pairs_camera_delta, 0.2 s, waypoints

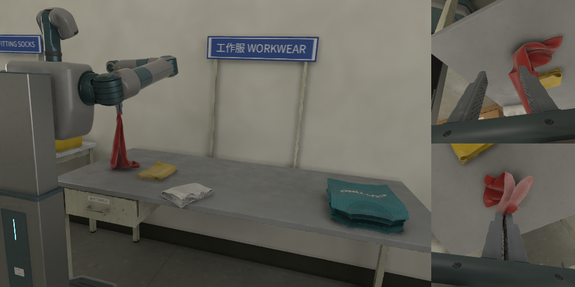R -561 -181 1718, -1 94 35, -81 20 -55, 4. L -803 -96 1787, 43 90 -7, 55 -20 81, 55. Base. Camera 1375, 5 -97 -22

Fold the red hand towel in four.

R: position x=-13 y=+59 z=-36 rotation rx=+1.0 ry=+0.9 rz=-0.1 grip=-4 | L: position x=+5 y=+8 z=+5 rotation rx=+2.9 ry=+1.6 rz=+4.0 grip=-3 | base forward=+0 left=+0 turn_left=+0.0
